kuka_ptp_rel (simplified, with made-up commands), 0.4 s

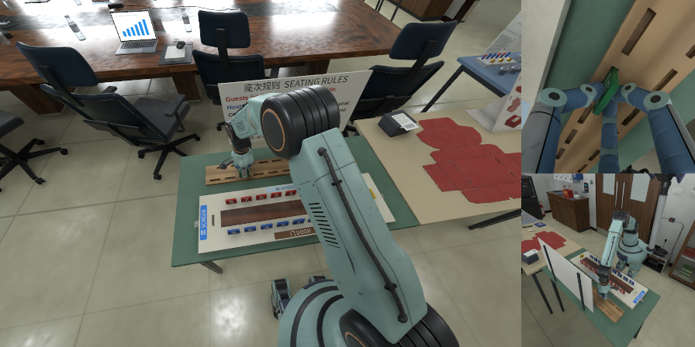R joints -24 49 81 -4 44 22, 513 244 25, -2 0 -100, 100 8 -2, 3, tips 0 -13 145, 6 5 144, -6 5 144. Torso joints 278. Base. Camera 43 205 719, 55 -4 -83, -7 -100 0

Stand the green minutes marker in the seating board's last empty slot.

PTP_REL {A1 -0.61, A2 -3.89, A3 1.20, A4 0.05, A5 2.73, A6 -1.06}
GRIP(14.3)
SET_thumb({thumb_x 0.0, thumb_y 1.7, thumb_z -1.0})
SET_index({index_x -0.4, index_y -1.4, index_z -0.1})
SET_middle({middle_x 0.0, middle_y -2.2, middle_z 0.3})
